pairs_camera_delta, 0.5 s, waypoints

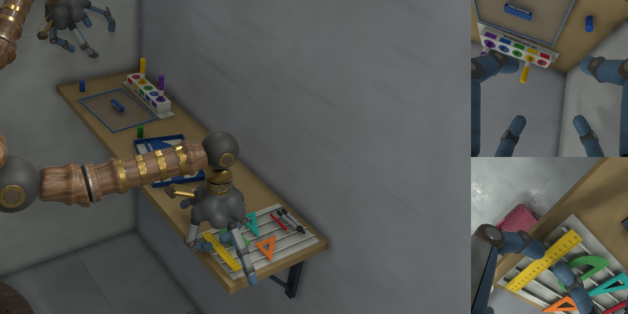R -46 208 1434, -5 79 61, 82 -31 48, 22, tips 0 -21 163, 145 0 158, 0 21 163, -145 0 158. L -435 -358 1817, 34 47 82, -90 42 14, 115, tips 0 67 179, 67 0 179, 0 -67 179, -67 0 179. Camera 1770, 11 -81 -57

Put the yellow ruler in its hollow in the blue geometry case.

R: position x=+0 y=+2 z=+2 rotation rx=+0.0 ry=+0.1 rz=-0.1 grip=-8 thumb thumb_x=+0 thumb_y=+5 thumb_z=+0 index index_x=+0 index_y=+0 index_z=+0 middle middle_x=+0 middle_y=-5 middle_z=+0 ring ring_x=+0 ring_y=+0 ring_z=+0 | L: position x=+0 y=+0 z=+0 grip=+1 thumb thumb_x=+0 thumb_y=+0 thumb_z=+0 index index_x=+0 index_y=+0 index_z=+0 middle middle_x=+0 middle_y=+0 middle_z=+0 ring ring_x=+0 ring_y=+0 ring_z=+0
